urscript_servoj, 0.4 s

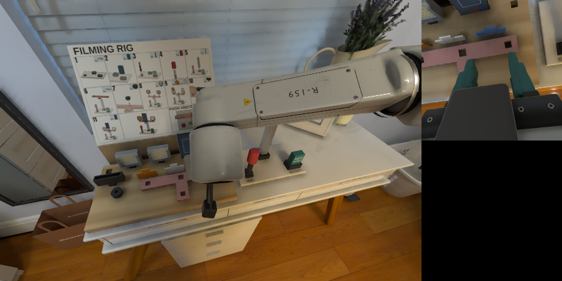R joints 23 101 -102 113 -119 68 -97, 792 238 887, 53 16 -83, 29 -96 0, 48. Torso joints 328. Base. Head 4 44. Camera 524 201 1253, 71 5 -70, 7 -100 0
servoj([0.3972, 1.7553, -1.7742, 1.9721, -2.0789, 1.1811, -1.6910])
rq_move(126)
set_torso([0.328])
set_base([0.000, 0.000, 0.0000])
set_head([0.0667, 0.7719])

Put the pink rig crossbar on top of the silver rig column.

servoj([0.2119, 1.6801, -1.8086, 1.8935, -2.1129, 1.2470, -1.5986])
rq_move(118)
set_torso([0.327])
set_head([0.0678, 0.7725])
